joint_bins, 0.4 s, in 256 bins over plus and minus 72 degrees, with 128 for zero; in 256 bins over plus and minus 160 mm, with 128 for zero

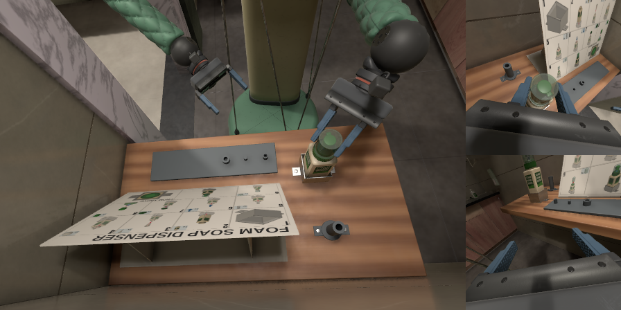R joints -22 52 -50 117 57 15 139, 306 -131 27, 62 74 -27, 76 -65 -1, 110. L joints -22 -1 -3 133 27 -66 145, 516 122 185, 66 -46 -60, -57 -82 0, 45. Torso joints 930. Camera 752 8 690, -36 -15 -92, -12 99 -12

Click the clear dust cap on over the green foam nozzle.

128 128 128 128 128 128 128 255 128 128 128 129 128 127 129 142 128
